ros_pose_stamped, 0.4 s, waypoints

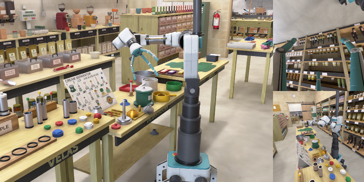R 263 268 380, -54 56 -62, -84 -39 38, 175, tips 0 -96 200, 83 48 200, -83 48 200. Base. Camera 128 1944 773, 12 -95 -29, -99 -13 0
pose: {position: {x: 0.2630, y: 0.2684, z: 0.3799}, orientation: {x: -0.715, y: 0.549, z: 0.428, w: 0.064}}
gripper: {position: 0.1749}
thumb: {thumb_x: 0.0000, thumb_y: -0.0962, thumb_z: 0.1996}
index: {index_x: 0.0833, index_y: 0.0480, index_z: 0.1996}
middle: {middle_x: -0.0833, middle_y: 0.0480, middle_z: 0.1996}
base: {forward: 0.0000, left: 0.0000, turn_left: 0.000}

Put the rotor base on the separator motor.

pose: {position: {x: 0.3493, y: 0.2079, z: 0.2813}, orientation: {x: -0.668, y: 0.716, z: 0.200, w: -0.005}}
index: {index_x: 0.0832, index_y: 0.0479, index_z: 0.1996}
middle: {middle_x: -0.0832, middle_y: 0.0480, middle_z: 0.1996}
base: {forward: -0.0001, left: -0.0006, turn_left: 0.000}
